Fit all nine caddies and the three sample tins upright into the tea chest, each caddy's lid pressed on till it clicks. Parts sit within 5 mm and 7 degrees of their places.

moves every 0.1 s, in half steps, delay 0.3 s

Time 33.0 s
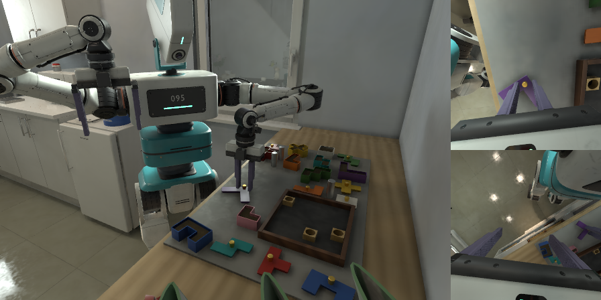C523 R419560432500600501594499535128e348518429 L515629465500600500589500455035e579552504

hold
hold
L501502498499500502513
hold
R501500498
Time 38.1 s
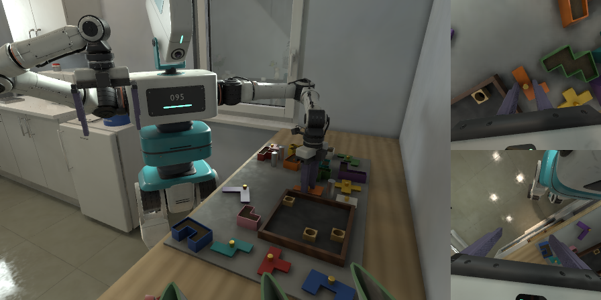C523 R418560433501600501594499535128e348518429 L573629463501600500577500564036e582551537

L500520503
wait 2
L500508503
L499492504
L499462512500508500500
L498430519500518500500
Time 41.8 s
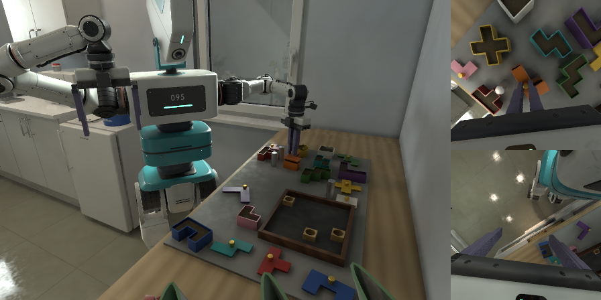C523 R419560432500600501594499535128e348518429 L572618521500600500549500413013e547553592

L500520500
L502524501
L502530501
L502534501
L502538501
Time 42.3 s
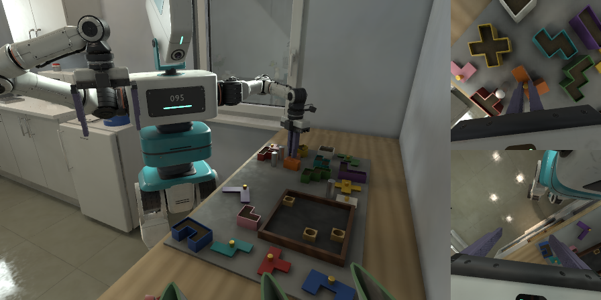C523 R418560432501600501594499535128e348519429 L572621522500600500549500413013e546554593

L502540501
L502542501
hold
R508500499 L506504499
hold
hold
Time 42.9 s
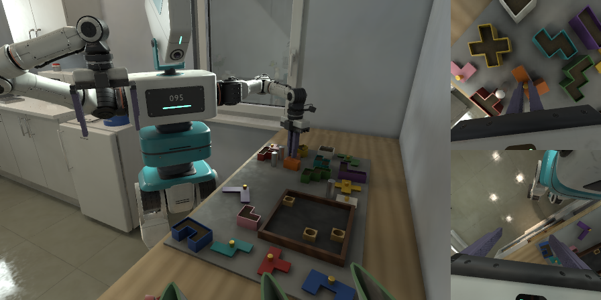C523 R418560432501600501594499535128e348519429 L572621522500600500549500413013e546554593

hold
L500506500500500500500
L500504500500500500500
R502500501
L500500500
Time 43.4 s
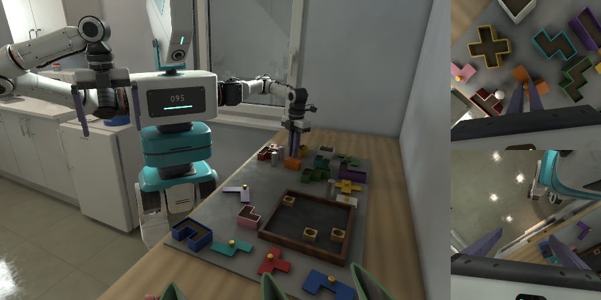C523 R418560432500600501594499535128e348519429 L573621522500600500549500413013e546553593

hold
L500494500
L500482497
L500462487500504500500
L500438470500512500500e534502476
L500428450500518500500e555502461
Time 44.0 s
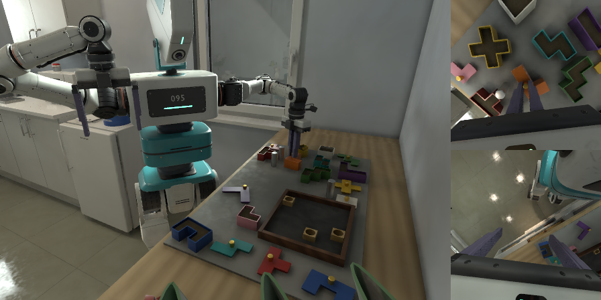C523 R419560432500600501594499535128e348519429 L573620522500600500549500413013e546553593

L501434430500526500500e573484440
Re499502502 L498450410502532501500e584474420
L500472392500538500500
L499492383500540500500
L497498382497542500500
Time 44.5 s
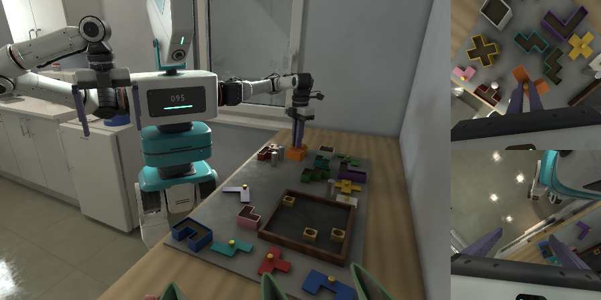C523 R419560432500600501594499535128e348519429 L573604509500600500534500406013e558552584

L499500383497542500500
L499500383498542499500
L500500382498542499500
Re500500500 L501500383498542499500e518496388
L501500383497542500500
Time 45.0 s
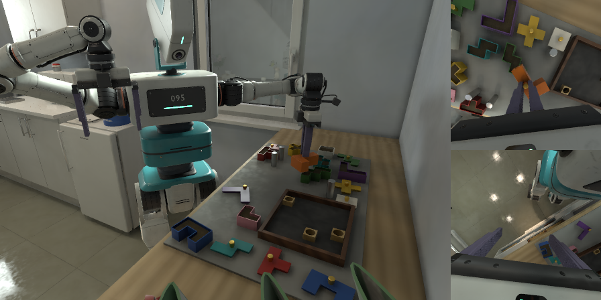C523 R419560432500600501594499535128e348518429 L572601477499600501495501400013e578549553

L503498381497542498500
L500500382497542498500
L501500383497542498500
L501500387498540499500
L503500394498538499500e464490405
